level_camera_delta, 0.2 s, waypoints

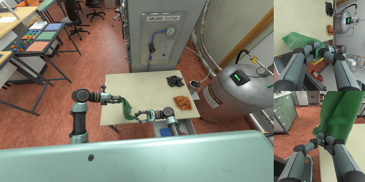R -6 691 200, -92 38 1, -2 -7 100, 0, tips 0 -2 145, 12 3 147, -12 3 147. L -105 554 278, 72 66 24, 69 -73 -7, 0, tips 0 1 145, 12 -5 148, -12 -1 146. Base. Head -4 58. Camera 1640, 0 85 53, 100 0 0

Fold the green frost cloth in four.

R510492498502499492500t500523485i500479488m500480489 L496505490488489500500t500477485i500522489m500518490 B500500500 E499500
